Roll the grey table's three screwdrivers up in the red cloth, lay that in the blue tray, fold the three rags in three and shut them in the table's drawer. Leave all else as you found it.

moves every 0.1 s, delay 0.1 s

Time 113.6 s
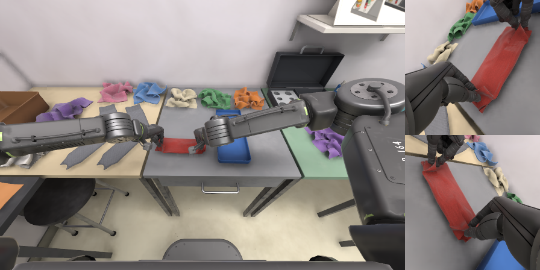C549 R497612333500600501458499591000t512535605i514543606m505537560r492534554l482533548e579544306 L456612336500600501455501411000t512465606i514454606m505463563r492466556l482467550e383550277 E500549

R504494488509489499500r500500498 L497493486509511501500m500500497l501500498
R503495487509489499500m500500497r500500498l500500498 L498495486509511501500m500500497r500500498l501500498
R503498487509490499500m500500497r500500498l500500498 L498498485509510501500r500500498
R503500486509492499500r500500498 L497500485509508501500m500500497r500500498l500500498
R502502486510493499500m500500498r500500498l500500498 L498502485510507501500r500500498l500500498
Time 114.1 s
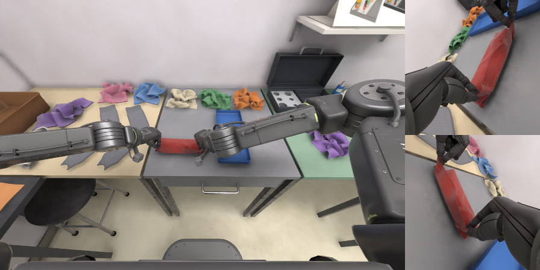C549 R498611329501599513445490583000t507537604i514542605m505537556r492533551l482533546e583545305 L455611332500599513443511419000t508463605i515458605m505463558r492466552l483467547e378550270 E500549

R502504486510494498500t507516494m500500498r499500498l500501498 L498504486510506501500m500500497r500500498l500500498
R502507487510494498500r499501498e498506501 L499507486510506501500r500500498l500500498
R502509488509495498500m500501498e500509501 L499508486509505501500m500500498r500500498
R501510489509495499500l500501499e499510501 L499510487509505501500m500500498r500499498l500499499e495508487
R501510489508495499500r500501499 L499510488508505501500l500499499
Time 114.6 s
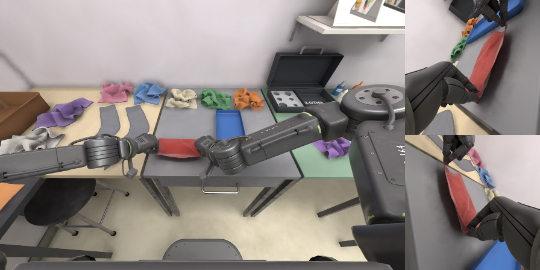C549 R499612324501596526438480576000t507537604i514542605m505537554r491534548l482534543e583547305 L454612327500596527436520426000t508463605i515458605m505463555r492467549l482467544e375554263 E500549

R501508491506496499500 L500509491506504501500m500499498
Rr500501499 Lr499499499l500499499
R501503497502499500500r500501499 L500503497
L500500498501500500500
R501500499r500501500 Lr500499499l500499500
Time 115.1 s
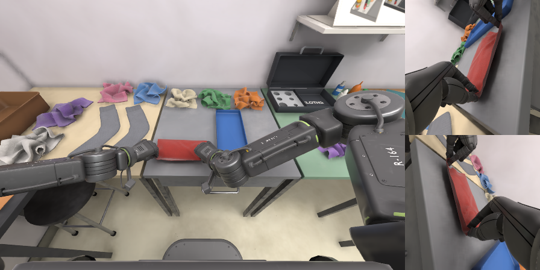C549 R499615322501594534434475571000t507538604i514541605m505538553r492535547l482535543e583550305 L453616324501594534432525431000t508463605i515458605m505462553r491465547l482466543e374556260 E500549

hold
hold
Lr500499500
hold
Lt506483494i502515493
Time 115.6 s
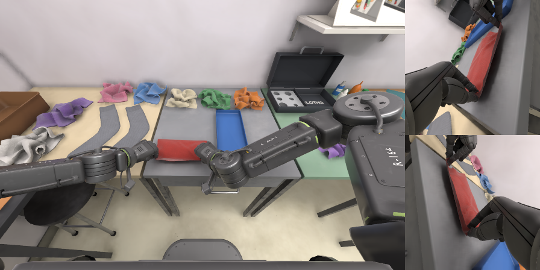C549 R499616322501594534434475571000t507538604i514541605m505538553r492536547l482535543e583551305 L453616324501594534432526431000t508463605i515458605m505462553r492464547l482465543e374556260 E500549

R501500499t507509497i502491496m500500502r500500501l500500501 L501500500t506489497i501510496m500501502r500500501l500500501
Rt506502499i500498499m500499505r500498505l501499505 Lt506496499i500503499m500500504r500502505l501502504
R501501499t506491500i499509500m500497507r500499505l501497505 L500501500t506508500i499493500m500501508r500501505
R501501499t506495501i499505501m500499507r500499504l501498506 L500501499t505504500i498498500m500501507r500501504l501502505
R501501499t507490501i498511501m500500505 L500501499t506509499i497491499m500501506
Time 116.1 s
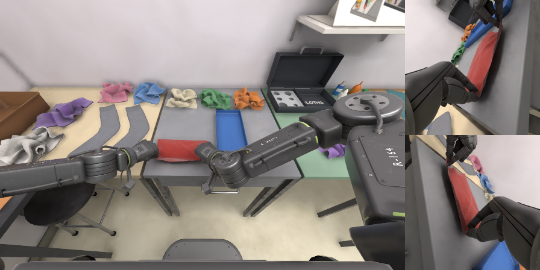C549 R499616322501594534434475571000t507536604i514542605m505537557r492534551l482533546e583551305 L453616324501594534432526431000t508464604i515457605m505463557r492465551l482466546e374556260 E500549

R501501499t503496500i499505500m500500502r500500502l500500502 L500501499t503503500i499497500r500500502l500500503
R501501499t500492500i499508500m500501501 Lt500507500i499493500
R501501499m500500501r500500502 Lt499507500i499493500r500500502l500500501
L501500499
hold
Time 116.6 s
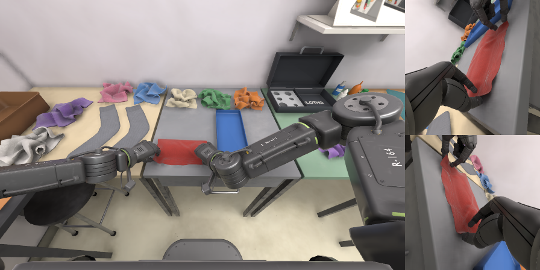C549 R499616322501594534434475571008t513525604i513554606m505537562r492535554l482532550e583551305 L453616324501594534432526431005t513473604i513448605m505463563r492465554l482467550e374556260 E500549

Rr500499501 Lr500501501
hold
hold
R506499495498499500500t500498500i500501500 L495499495498503501500t500502500i500498500
R511498492495498499500i500502500 L490498492495505502500t500503500i500497500
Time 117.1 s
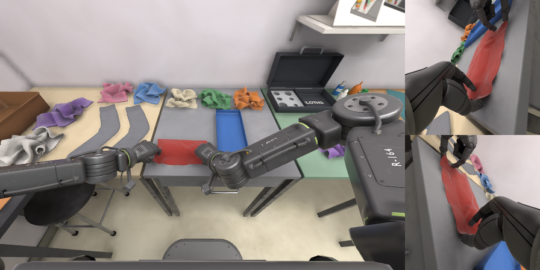C549 R499617322501594534434475571010t513523605i513555606m505536563r492534555l482532550e583552305 L453617324501594534432526431010t512477604i513445605m505463563r492466555l482467550e374556260 E500549

R515497490493496499500t500497500i500503500 L486497491493508503500
R515496491492496499500 L485495492492509503500
R512494494492498500500 L484493495492509503500
R509491498492501500500 L484491498492510502500
R506488501492503500500 L484489501492510502500
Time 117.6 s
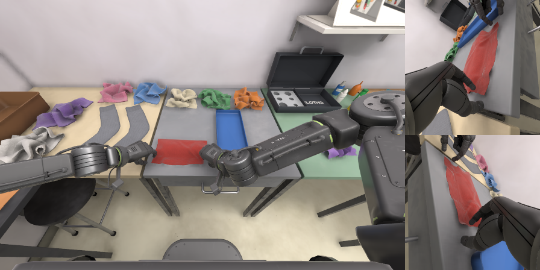C549 R504616319500597526431481570015t513520605i513558606m505536563r492534555l482532550e589548302 L448616321500597526425517436014t512479604i513442605m505463563r492466555l482467550e372553254 E500549

R505485503492504501500e503479496 L484487503492510502500
R504483505492504501500e502478496 L485484505492510502500
R504481506492504501500 L487483507492509502500
R503480508492504501500 L489482509493509501500
R502480509493503501500 L490483510493508501500
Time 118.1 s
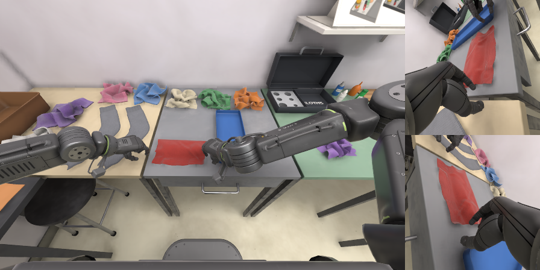C549 R506611320500599515435489575015t513520605i513558606m505536563r492534555l482532550e591541300 L441611322500599515417509445014t512479604i513442605m505463563r492466555l482467550e372550252 E500549

R501485507 L494487507
hold
hold
hold
hold
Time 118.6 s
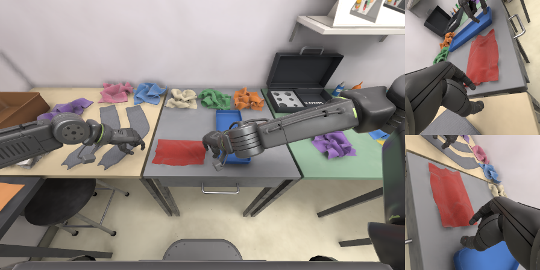C549 R506606322500600509437493577015t513520605i513558606m505536563r492534555l482532550e592536298 L439607325500600509413505451014t512479604i513442605m505463563r492466555l482467550e372548254 E500549

L500499499
hold
R501500500
R501501500
L501499499500501500500
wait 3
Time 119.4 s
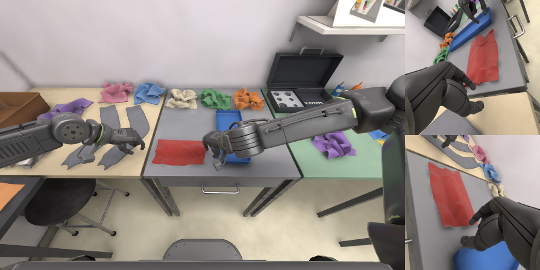C549 R506606322500600509437493577015t513520605i513558606m505536563r492534555l482532550e592537298 L438607325500600509413505452014t512479604i513442605m505463563r492466555l482467550e372548254 E500549

hold
Rt500499500i500502500
Rt500493501i500509501m500501507r500499504l500500501
Rt500482501i501518501m498512529r499501521l501497510
Rt500474500i502523500m497531540r498522542l499509532
Rt500476498i505520498m498549534r498546542l495536540
Ri504514497m500538516r499555526l493553527
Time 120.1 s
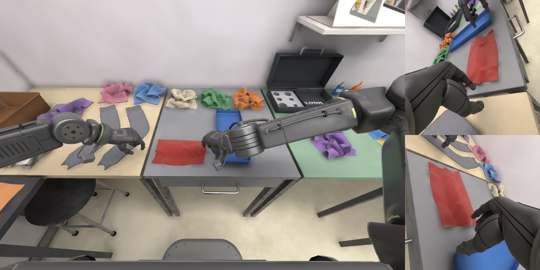C549 R506606322500600509437493577054t512500606i514579607m503553597r491540587l483532571e592537298 L438607325501600509413505452014t512479604i513442605m505463563r492466555l482467550e372548254 E500549

Rm501524502r500534508l495546507
Rm501512499r500516499
Rr500507499l500509496
R495499502499503500500m500504500l500505497
R485499508498509500500
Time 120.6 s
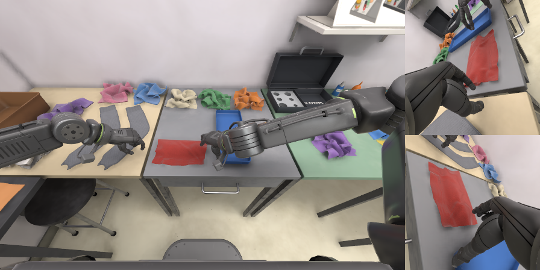C549 R506606322500600509437493577081t512490603i517587605m504589605r490588603l477585587e592537298 L438607325501600509413505452014t512479604i513442605m505463563r492466555l482467550e372548254 E500549

R475499514497514501500l500502499
R468499518497517501500l500500501
R466500519497519501500l500500501e454502520
R466499518497521501500l500501500e452502518
R467499517497522501500l500501499e452502515
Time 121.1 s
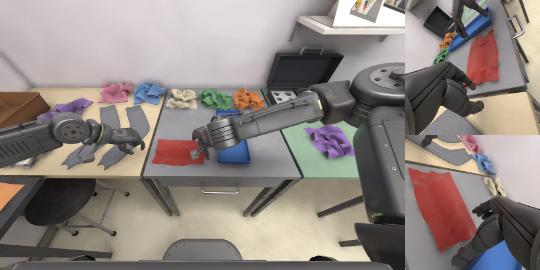C549 R496606328501600504454497589081t512490603i517587605m504590605r490590603l477587586e580537305 L438607325500600509413505452014t512479604i513442605m505463563r492466555l482467550e372548254 E500549

R468499516497522501500e452500512
R469502515497522501500e450496509
R469508513498520501500e449496506
R472513511500518501500e453504505
R477518508501516501500
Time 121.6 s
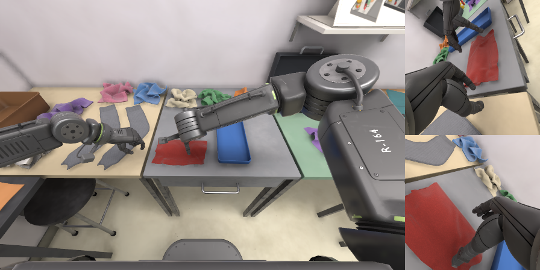C549 R482607335501600499482501598081t512490603i517587605m504590605r490590603l477585587e560536309 L439606325500600509413505452014t512479604i513442605m505463563r492466555l482467550e372548254 E500549

R485519505501513500500
R493519502
R498516500
R500514499
R501513499
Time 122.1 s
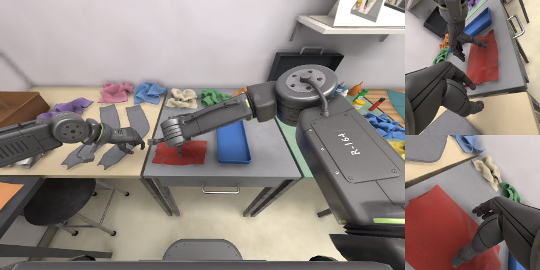C549 R477614337501600499496501600081t512490603i517587605m504590605r490590603l477585587e549541311 L439606325501600509413505452014t512479604i513442605m505463563r492466555l482467550e373548254 E500549

R501512499
R501509499
R501505499
hold
hold
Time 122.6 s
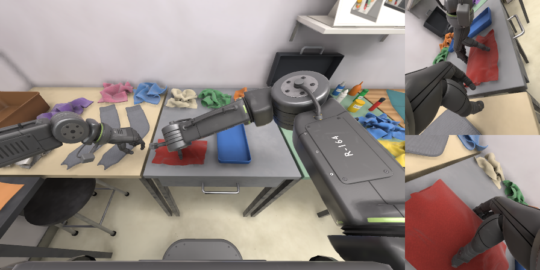C549 R477618337501600500496500600081t512490603i517587605m504590605r490590603l477585587e548544311 L439606325501600509413505452014t512479604i513442605m505463563r492466555l482467550e373548254 E500549

hold
R501499500t500502501i500499500m500497500r500497500l499501500
R501499501t500503501i500498500m500499500r500493500l500498501
Rt500510502i500495501m500497500l500497501
R501499501t500504501i500498500m500496500r500498499
R501498501t500505500i500501499m500495500r500496500l500499500
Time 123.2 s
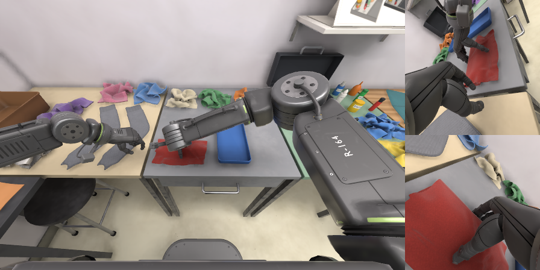C549 R477618337500600500496500600076t513496605i517581607m504587605r490584603l477583588e548544311 L439606325501600509413505452014t512479604i513442605m505463563r492466555l482467550e373548254 E500549

R501498502t500502499i500500498m500495500r500496500l500498502
Rt500503499i501498498m500495500r500495500l500496502
R501499501t500504500m500495500r500496500
R501499501m500495500
R501499500t500508500i500499500m500498500r500495500l500496502
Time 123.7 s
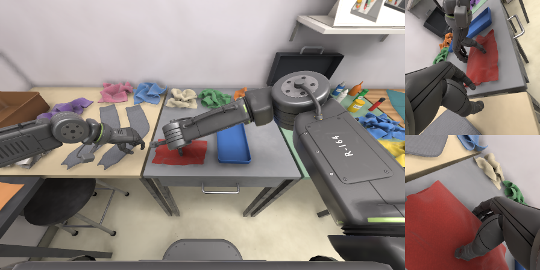C549 R477618338500600500496500600065t513500604i518577605m504579605r490578602l477579590e548544311 L439606325501600509413505452014t512479604i513442605m505463563r492466555l482467550e373548254 E500549

Rt500514500i499495501m500497500
Rt501518499i499492501m500496500r500496500l500496501
Rt500511499m500495500r500496500l500496501
Rt500506500i500494500r500495500l500496500
Rt500508500i500493500m500496500
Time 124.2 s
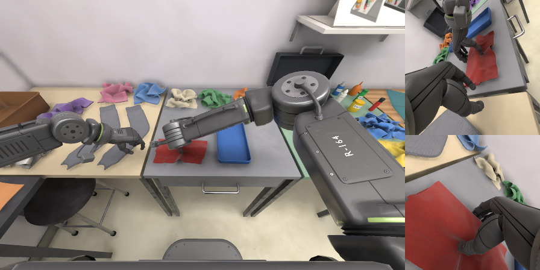C549 R477618338500600500496500600053t513509604i517575606m504575605r490574602l477573592e548544311 L439606325501600509413505452014t512479604i513442605m505463563r492466555l482467550e373548254 E500549

Rt501515499i500490500m500495500l500498500
Rt501518498i500490500m500495500r500496500
hold
Rt501515496i500489498m500492499r500495500l500496500
Rt501513497i500489498m500491499r500492500l500492500
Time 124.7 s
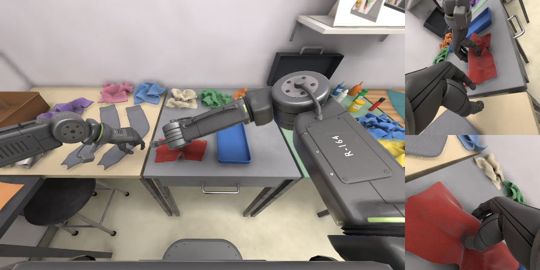C549 R477618338501600500496500600034t513522604i517567606m504570605r490569602l477571592e548544311 L439606325501600509413505452014t512479604i513442605m505463563r492466555l482467550e373548254 E500549

Ri500489498r500491500l500492500
Rt500510498i500492499m500494500r500492500l500493500
Rt500510498i500491499m500496500r500494500l500495500
Rt500510497m500496500r500496500l500496500
R501498499t500511497i500490499m500497500r500496500l500496500
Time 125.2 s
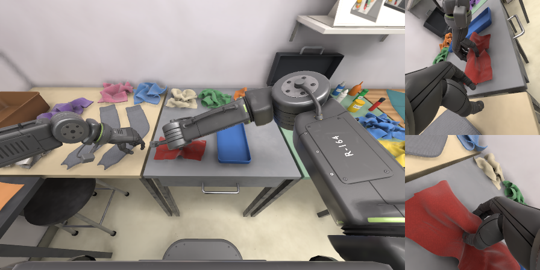C549 R477618338500600500496500600020t514527603i518561605m504559604r490559603l477561592e548544311 L439606325501600509413505452014t512479604i513442605m505463563r492466555l482467550e373548254 E500549

R501494500m500497499
R501489500i500489498r500497500l500497500e501491499
R501485500500499501500t501511497i499490498m500497499r500497500l500497500
R501482499
R502481499500498500500m500496499r500497499
